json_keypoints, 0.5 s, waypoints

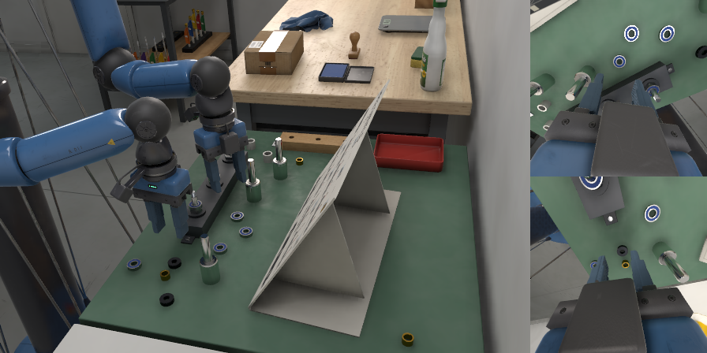R 351 -118 80, -1 0 -100, 99 -15 -1, 40. L 418 38 88, 7 -6 -100, -68 -73 0, 50. Base. Camera 743 -810 669, -23 81 -54, 97 24 -7
{"right": {"points": [351.8, -118.2, 199.8, 321.4, -113.1, 80.0, 380.5, -122.1, 79.5]}, "left": {"points": [410.0, 45.7, 207.9, 394.5, 12.7, 88.4, 442.2, 63.7, 88.5]}, "base": [0.0, 0.0, 0.000]}

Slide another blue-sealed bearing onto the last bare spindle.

{"right": {"points": [349.8, -171.6, 177.1, 319.8, -171.7, 57.1, 379.6, -172.3, 57.1]}, "left": {"points": [465.0, -22.4, 175.4, 447.3, -52.2, 55.3, 484.0, 7.2, 55.5]}, "base": [-0.1, -0.1, 0.000]}
